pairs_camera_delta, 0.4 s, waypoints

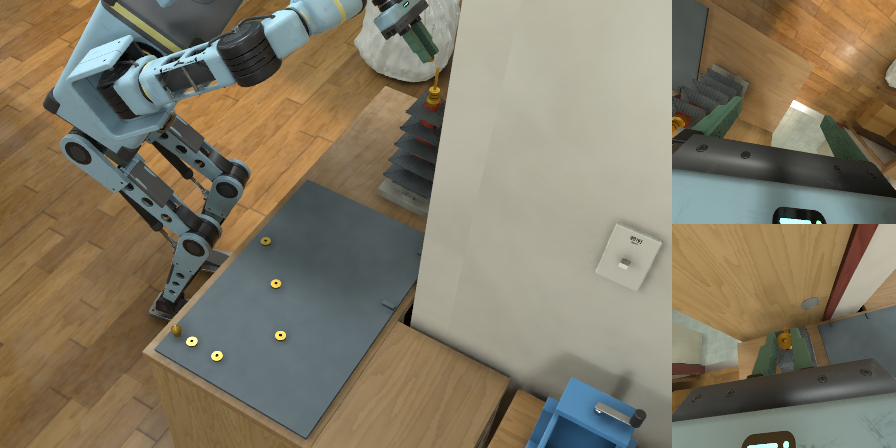R 188 -348 1641, 59 77 25, -56 61 -55, 20. L 151 -520 1805, -2 66 75, 29 -72 64, 110. Base. Camera 2143, 2 -66 -75

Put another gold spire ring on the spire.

R: position x=+16 y=+13 z=-4 grip=-8
